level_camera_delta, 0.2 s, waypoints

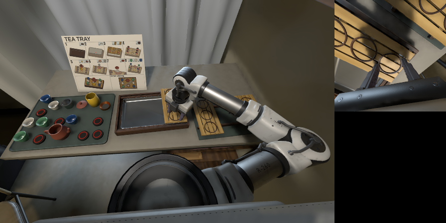R 39 535 363, -10 100 2, 78 9 -62, 59. Base. Camera 607, 0 82 58, 100 0 0

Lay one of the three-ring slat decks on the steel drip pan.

R499506501500500500491 B500500500
